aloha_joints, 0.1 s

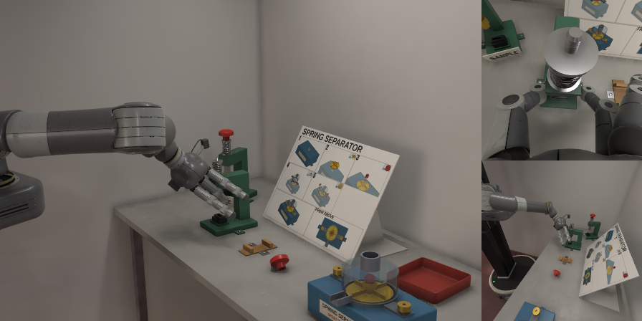R joints 70 83 75 122 64 -76 15, 670 -138 919, 65 -21 -73, -28 -96 3, 32, tips 0 -29 176, 30 122 159, 0 27 178, -30 124 158. Torso joints 813. Base. Camera -626 -1369 1528, 72 63 -27, 65 -76 -3
[1.229, 1.455, 1.308, 2.136, 1.113, -1.322, 0.268, 0.21, 0.000, -0.029, 0.176, 0.030, 0.122, 0.159, 0.000, 0.027, 0.178, -0.030, 0.124, 0.158, 0.813, 0.000, 0.000, 0.000]

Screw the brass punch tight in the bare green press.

[1.081, 1.431, 1.294, 2.082, 1.271, -1.610, 0.646, 0.21, 0.000, -0.029, 0.175, 0.030, 0.124, 0.157, 0.000, 0.026, 0.178, -0.030, 0.125, 0.157, 0.813, 0.000, 0.000, 0.000]
